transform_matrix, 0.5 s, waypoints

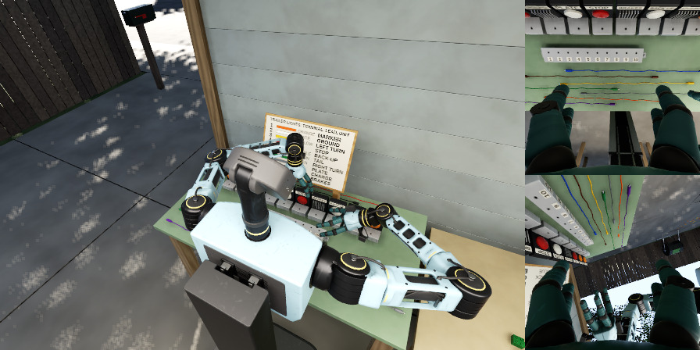R 384 -91 292, -9 86 -50, -95 7 30, 112, tips 19 -66 131, 19 66 131, -19 66 131, -19 -66 131. L 465 84 336, 0 0 -100, 0 -100 0, 112, tips 19 66 131, 19 -66 131, -19 -66 131, -19 66 131. Base. Camera -294 -269 1154, 62 42 -66, 49 -87 -9
right matrix: -0.289 -0.953 -0.094 0.384 -0.507 0.069 0.859 -0.091 -0.812 0.296 -0.503 0.292; gripper: 0.112; thumb: 0.019 -0.066 0.131; index: 0.019 0.066 0.131; middle: -0.019 0.066 0.131; ring: -0.019 -0.066 0.131
left matrix: 1.000 0.000 -0.001 0.465 0.000 -1.000 0.003 0.084 -0.001 -0.003 -1.000 0.336; gripper: 0.112; thumb: 0.019 0.066 0.131; index: 0.019 -0.066 0.131; middle: -0.019 -0.066 0.131; ring: -0.019 0.066 0.131
base: 0.000 0.000 0.000

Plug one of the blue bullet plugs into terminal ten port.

right matrix: 0.064 -0.986 -0.154 0.395 -0.990 -0.044 -0.133 -0.267 0.125 0.161 -0.979 0.200
left matrix: 1.000 0.000 -0.001 0.465 0.000 -1.000 0.002 0.084 -0.001 -0.002 -1.000 0.336
